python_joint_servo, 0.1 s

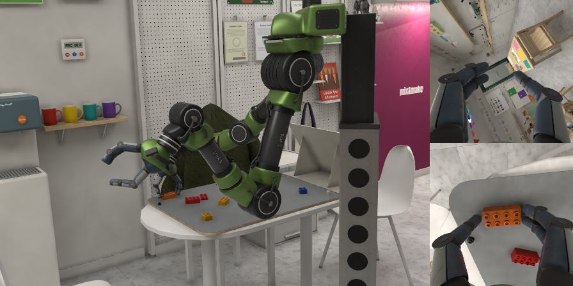R joints 16 38 46 39 -70 106, 705 -329 764, 0 0 -100, -65 -76 0, 70, tips 0 -44 145, 12 44 146, -12 43 146. L joints 46 12 135 0 -107 -45, 491 550 1113, 91 28 -29, -39 38 -84, 43, tips 0 30 145, 12 -29 146, -12 -29 146. Torso joints 589. Base. Camera -111 1639 1422, 28 -94 -20, -96 -28 -4
right.servo_j([0.274, 0.664, 0.810, 0.673, -1.213, 1.850])
right.gripper.move(0.070)
right.move_thumb(0.000, -0.044, 0.145)
right.move_index(0.012, 0.044, 0.146)
right.move_middle(-0.012, 0.043, 0.146)
left.servo_j([0.804, 0.207, 2.359, 0.007, -1.863, -0.792])
left.gripper.move(0.043)
left.move_thumb(0.000, 0.030, 0.145)
left.move_index(0.012, -0.029, 0.146)
left.move_middle(-0.012, -0.029, 0.146)
torso.move(0.589)
base.move(0.000, 0.000, 0.000)

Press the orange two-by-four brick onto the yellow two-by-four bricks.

right.gripper.move(0.045)
right.move_thumb(0.000, -0.029, 0.144)
right.move_index(0.012, 0.033, 0.146)
right.move_middle(-0.012, 0.032, 0.146)
left.move_thumb(0.000, 0.030, 0.146)
left.move_index(0.012, -0.030, 0.146)
left.move_middle(-0.012, -0.030, 0.146)
